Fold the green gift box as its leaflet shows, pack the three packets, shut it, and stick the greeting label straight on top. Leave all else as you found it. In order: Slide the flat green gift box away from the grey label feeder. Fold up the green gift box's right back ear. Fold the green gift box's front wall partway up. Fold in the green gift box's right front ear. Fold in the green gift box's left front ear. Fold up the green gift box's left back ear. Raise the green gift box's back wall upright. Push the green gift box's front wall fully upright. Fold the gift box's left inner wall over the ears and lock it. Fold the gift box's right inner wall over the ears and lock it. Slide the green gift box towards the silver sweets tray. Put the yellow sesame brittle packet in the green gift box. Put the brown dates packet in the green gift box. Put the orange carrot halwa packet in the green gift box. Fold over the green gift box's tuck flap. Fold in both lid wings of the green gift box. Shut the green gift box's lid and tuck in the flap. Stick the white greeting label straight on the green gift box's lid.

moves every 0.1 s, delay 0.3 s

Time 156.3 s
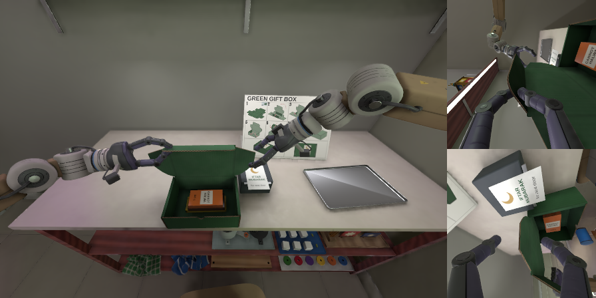C540 R523588343442579522464500407070t500456646i500543647e609530297 L458574333597499522500600505000t500501644i500486647e370567259 E494540

L501511501525500506500
L501510502522499505500e502498505
L501508502517499505500
L501505501510500503500
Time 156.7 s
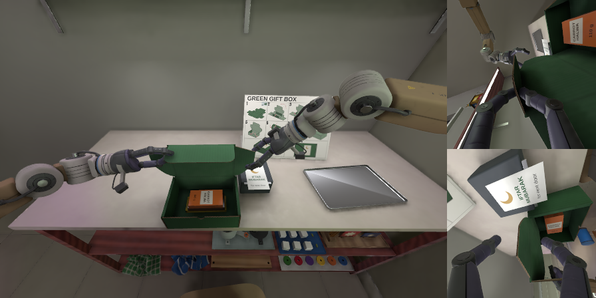C540 R522589343442579522464500407070t500456646i500543647e609531298 L457579333598499522492591540000t500503645i500488647e371568260 E494540

L501502500504500502500
hold
L501500499
Rt500506500i500494500 L501499498498500500500t500495498i500517492
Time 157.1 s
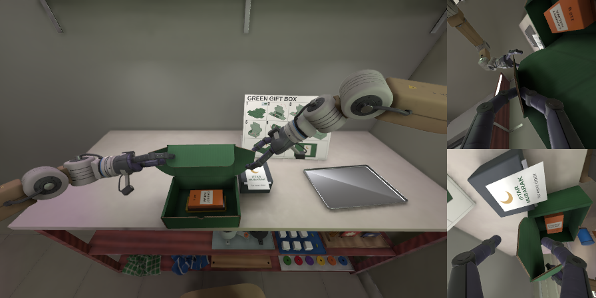C540 R522589343442579522464500407070t500456646i500543647e609531298 L457581334597500522488583555000t500503645i500489647e371567261 E494540

Rt500512500i500488500 L501494495492500498500t500498499i500506498
Rt500512500i500488500 L501488492485500496500t500501500i500499500
Rt500511500i500488500 L501483492478500495500t500503500i500497500
Rt500504499i500494499 L500480494475500495500t500505500i500495500
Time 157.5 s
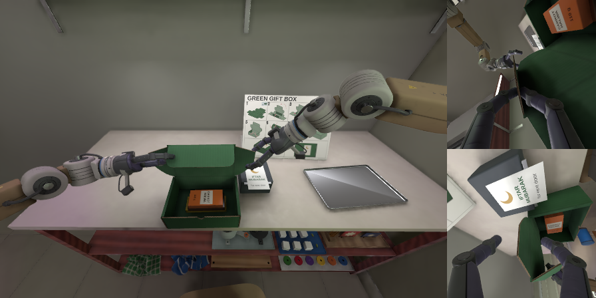C540 R522589343442579522464500407061t500461646i500539647e609531298 L457580333597500523488585552000t500504645i500489647e370566260 E494540

Rt500504500i500496500 L496480496476500495500t500517500i500484499
Rt500504499i500494499 L489483498480500496500t500521500i500480498
Rt500509498i500488497 L476490496491502501500i500486499
Rt500502500i500496500 L466496494503504507500t500509500i500497500
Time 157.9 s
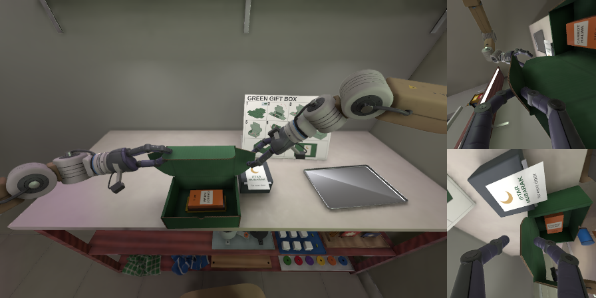C540 R522589343442579522464500407041t500471646i500528646e609531298 L457573331597500523495598521011t500510646i500482647e368565258 E494540

Rt500498501i500503501 L465499495512506513500i500503501
L471500497516508517500
L474500498518509519500
L475500498518509519500
